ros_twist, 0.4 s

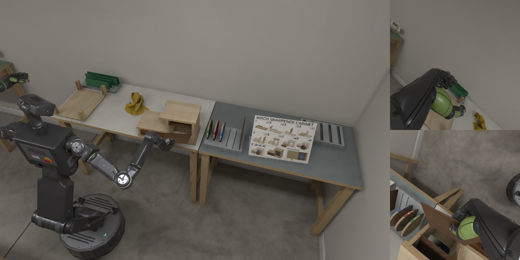R 357 -659 200, 91 -26 -33, -38 -20 -90, 0, tips 15 38 124, 21 51 124, 4 51 124, -13 50 121, -27 51 108. L 398 407 460, 67 -69 -26, -72 -70 -2, 60, tips 15 -10 124, 21 -85 126, 4 -84 126, -13 -85 122, -28 -87 109. Base. Camera -750 -1118 1528, 67 19 -71, 28 -96 1

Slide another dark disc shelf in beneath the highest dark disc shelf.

right_twist: {linear: {x: 0.024, y: 0.002, z: -0.007}, angular: {x: 0.06, y: 0.07, z: -0.07}}
right_gripper: {position: 0.000}
right_thumb: {thumb_x: 0.000, thumb_y: 0.000, thumb_z: 0.000}
right_index: {index_x: -0.001, index_y: 0.002, index_z: 0.002}
right_middle: {middle_x: 0.000, middle_y: 0.000, middle_z: 0.000}
right_ring: {ring_x: 0.000, ring_y: 0.000, ring_z: 0.000}
right_little: {little_x: 0.000, little_y: 0.000, little_z: 0.000}
left_twist: {linear: {x: 0.002, y: 0.000, z: -0.001}, angular: {x: 0.00, y: 0.00, z: 0.00}}
left_gripper: {position: 0.060}
left_thumb: {thumb_x: 0.000, thumb_y: 0.000, thumb_z: 0.000}
left_index: {index_x: 0.000, index_y: 0.000, index_z: 0.000}
left_middle: {middle_x: 0.000, middle_y: 0.000, middle_z: 0.000}
left_ring: {ring_x: 0.000, ring_y: 0.000, ring_z: 0.000}
left_little: {little_x: 0.000, little_y: 0.000, little_z: 0.000}
cmd_vel: {linear: {x: 0.000, y: 0.000}, angular: {z: 0.000}}
